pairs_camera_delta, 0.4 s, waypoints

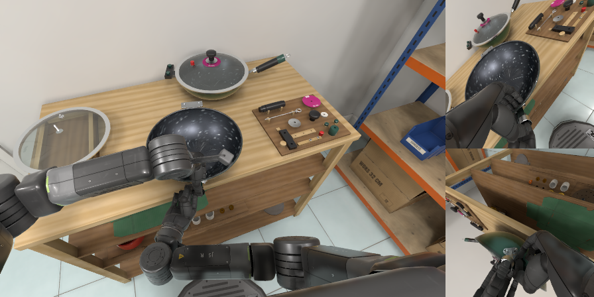R -88 98 634, 14 -96 24, 12 26 96, 0, tips 18 37 106, 19 55 108, 7 44 76, -10 41 67, -21 40 61. L -62 98 609, 10 77 64, 0 64 -77, 43, tips 15 -17 124, 21 -77 125, 4 -72 125, -12 -71 121, -27 -71 109. Base. Head -10 52. Camera 631, 0 -61 -79

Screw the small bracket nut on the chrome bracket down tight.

R: position x=+0 y=+0 z=+0 rotation rx=+0.0 ry=-0.1 rz=+0.0 grip=+3 thumb thumb_x=-5 thumb_y=-3 thumb_z=-1 index index_x=+4 index_y=+3 index_z=-1 middle middle_x=+0 middle_y=+0 middle_z=-1 ring ring_x=+0 ring_y=+0 ring_z=-1 little little_x=+0 little_y=+0 little_z=+0 | L: position x=+0 y=+1 z=+0 rotation rx=-0.2 ry=+0.1 rz=+0.0 grip=-15 thumb thumb_x=+0 thumb_y=-12 thumb_z=-2 index index_x=+0 index_y=+5 index_z=+0 middle middle_x=+0 middle_y=+3 middle_z=+0 ring ring_x=+0 ring_y=+1 ring_z=+0 little little_x=+0 little_y=+0 little_z=+0 | base forward=+0 left=+0 turn_left=+0.0
